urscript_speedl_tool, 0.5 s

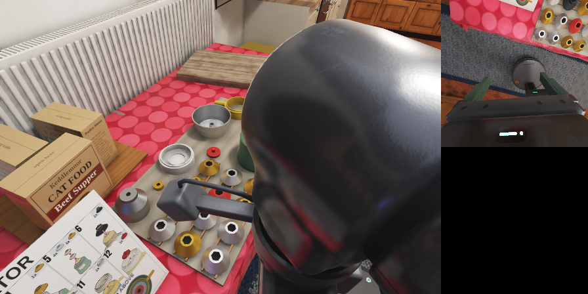R 55 292 81, 0 100 0, 16 0 99, 110. Base. Camera 687, 0 69 72, 100 0 0

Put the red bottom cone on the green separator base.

speedl(in_tool([0.003, 0.006, 0.000, 0.00, 0.00, 0.00]), a=5)
rq_move(0)
set_base([0.076, -0.226, 0.008])
